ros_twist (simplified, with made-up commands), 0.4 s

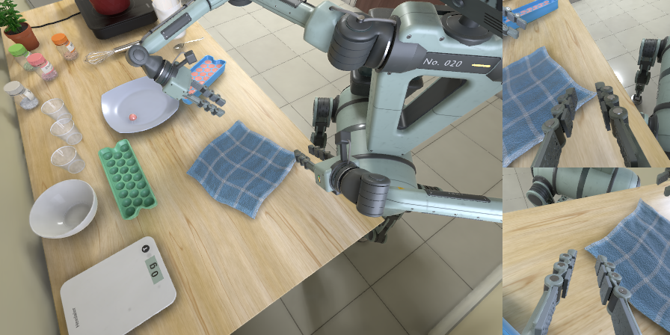R 125 -546 822, -11 71 -70, 99 15 0, 31. L 257 -274 820, -70 -42 -58, -51 86 0, 30. Camera 645 -344 1378, -50 -10 -86, -16 99 -2

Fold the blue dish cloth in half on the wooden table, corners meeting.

right_twist: {linear: {x: 0.001, y: 0.015, z: -0.008}, angular: {x: 0.00, y: 0.00, z: 0.00}}
right_gripper: {position: 0.031}
left_twist: {linear: {x: -0.007, y: -0.004, z: -0.008}, angular: {x: 0.00, y: 0.00, z: 0.00}}
left_gripper: {position: 0.030}
